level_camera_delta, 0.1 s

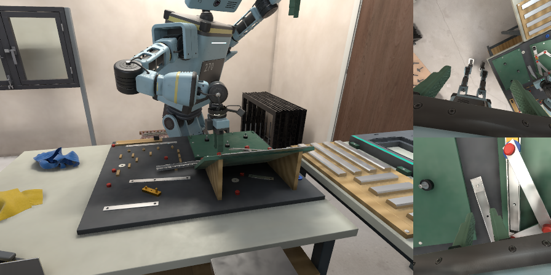R 43 372 819, 3 100 -1, 28 -2 -96, 29. L 380 -111 1162, 0 100 0, -47 0 -88, 110. Base. Camera 445, 0 38 93, 100 0 0

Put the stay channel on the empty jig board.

R523506505501494503500 L501500500 B500500500
